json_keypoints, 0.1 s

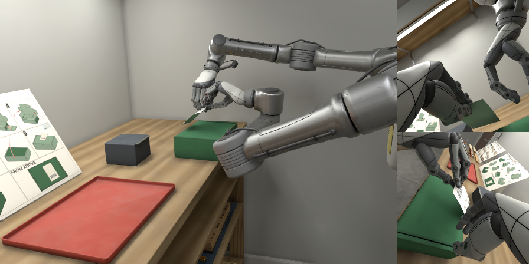R 777 -145 984, 0 2 -100, 3 100 2, 22, tips 15 31 134, 25 69 136, 7 70 136, -11 70 131. L 712 -47 1019, 82 15 -55, -52 -20 -83, 0, tips 17 -39 134, 24 -49 134, 6 -53 135, -11 -51 131. Base. Camera 87 921 1226, 55 -80 -26, -83 -56 -4
{"right": {"points": [777.2, -147.3, 1103.6, 776.4, -165.9, 983.2, 777.5, -123.7, 984.1], "thumb": [15.3, 31.1, 134.3], "index": [24.7, 69.1, 135.6], "middle": [6.7, 70.0, 135.8], "ring": [-11.1, 70.4, 131.0]}, "left": {"points": [612.8, -65.3, 1084.3, 706.5, -48.8, 1010.5, 716.8, -44.8, 1027.1], "thumb": [16.7, -39.0, 133.9], "index": [24.3, -49.1, 133.8], "middle": [6.1, -53.2, 135.3], "ring": [-11.1, -51.4, 131.4]}, "base": [0.0, 0.0, 0.000]}

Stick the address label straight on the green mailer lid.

{"right": {"points": [776.6, -146.2, 1103.5, 775.6, -165.2, 983.2, 776.7, -123.2, 983.8], "thumb": [14.9, 31.1, 134.5], "index": [24.8, 69.9, 135.6], "middle": [6.7, 69.8, 135.7]}, "left": {"points": [605.2, -66.8, 1069.1, 699.1, -50.5, 995.5, 709.3, -46.5, 1012.2], "thumb": [16.9, -55.2, 127.8], "index": [22.9, -43.6, 131.0], "middle": [5.6, -48.7, 133.0], "ring": [-11.1, -51.8, 131.3]}, "base": [0.0, -0.1, 0.000]}
